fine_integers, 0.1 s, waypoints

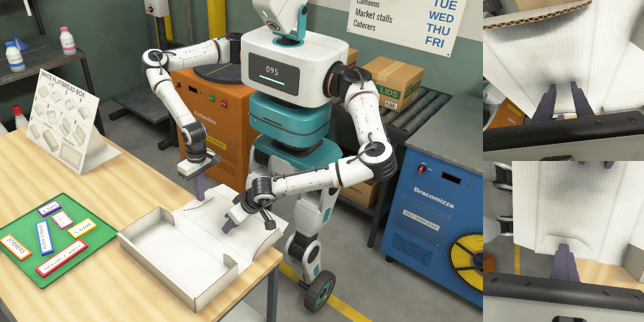R 419 -85 839, 0 -1 -100, 100 -2 0, 0. L 452 88 839, -1 -51 -86, 100 -2 0, 34. Base. Camera 1119 747 1784, -60 -54 -59, -66 75 -2
41870,-8506,83936,22464,21935,-112,0,45222,8848,83887,19442,18973,-5292,3376,0,0,0

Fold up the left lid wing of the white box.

41967,-10239,87381,22498,21963,-120,0,44682,9042,82200,19583,19241,-5350,3500,-4,1,-2
